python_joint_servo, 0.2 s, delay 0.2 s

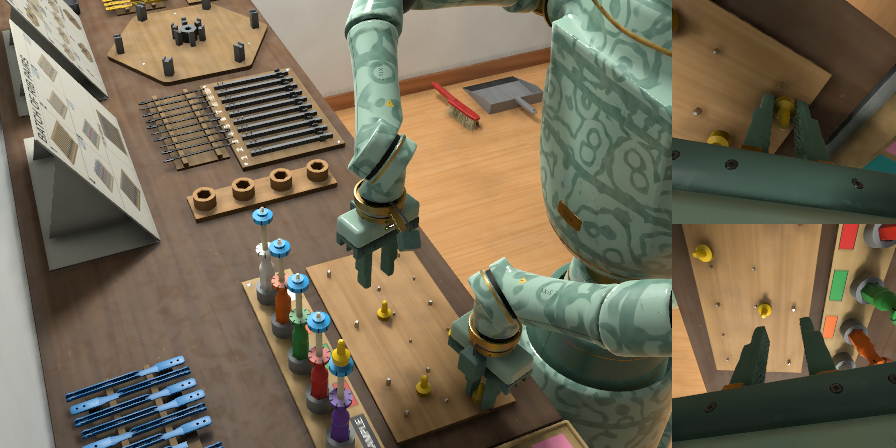R joints 110 2 -117 79 -95 79 -57, 504 15 904, 0 0 -100, 97 26 0, 32. L joints 99 38 -126 112 92 -66 113, 412 186 781, 0 0 -100, -27 96 -1, 21. Torso joints 292. Base. Camera 864 734 1706, -29 -69 -66, -92 38 0
right.servo_j([1.928, 0.040, -2.045, 1.378, -1.659, 1.377, -0.998])
right.gripper.move(0.032)
left.servo_j([1.735, 0.656, -2.208, 1.960, 1.613, -1.154, 1.973])
left.gripper.move(0.021)
torso.move(0.292)
base.move(0.000, 0.000, 0.000)

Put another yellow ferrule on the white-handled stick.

right.servo_j([1.922, 0.035, -2.046, 1.395, -1.667, 1.366, -0.983])
left.servo_j([1.797, 0.694, -2.204, 2.004, 1.671, -1.187, 2.005])
left.gripper.move(0.015)
